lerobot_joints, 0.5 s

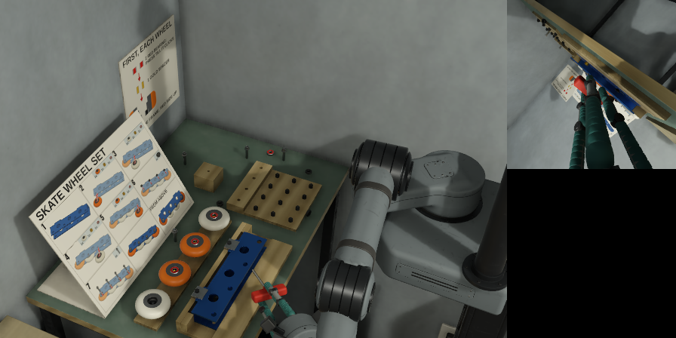R joints -39 -58 90 90 -67 89 -115, 355 224 66, 71 -66 -26, -17 20 -97, 30. Torso joints 902. Base. Camera -27 1135 1304, 32 -68 -66, -90 -43 1
{"j1.pos": -38.8, "j2.pos": -57.7, "j3.pos": 89.9, "j4.pos": 90.2, "j5.pos": -66.8, "j6.pos": 89.3, "j7.pos": -114.6, "grip.pos": 23, "t1.pos": 902.3, "forward.pos": 0.0, "left.pos": 0.0, "turn_left.pos": 0.0}

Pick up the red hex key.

{"j1.pos": -40.9, "j2.pos": -55.8, "j3.pos": 94.6, "j4.pos": 86.1, "j5.pos": -67.6, "j6.pos": 89.6, "j7.pos": -116.0, "grip.pos": 0, "t1.pos": 902.4, "forward.pos": 0.0, "left.pos": 0.0, "turn_left.pos": 0.0}
